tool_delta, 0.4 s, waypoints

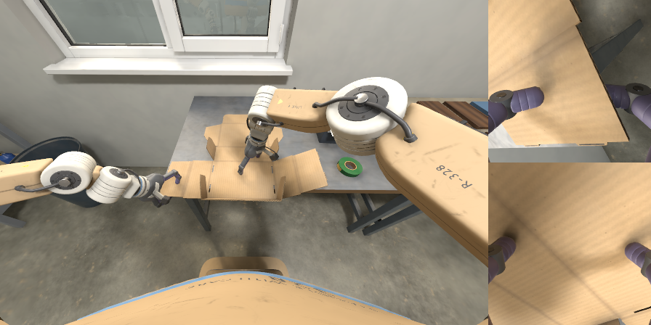R 25 519 401, -13 99 11, -63 0 -78, 94, tips 0 -55 146, 0 56 145. L -256 542 296, 26 87 43, -45 50 -74, 39, tips 0 28 130, 0 -28 130. Base. Head 0 52. Camera 537, 0 79 62, 100 0 0

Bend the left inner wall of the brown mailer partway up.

R503502510501500500497t500501500i500498502 L508457446500511521501t500500500i500500500 B500500500 E500499
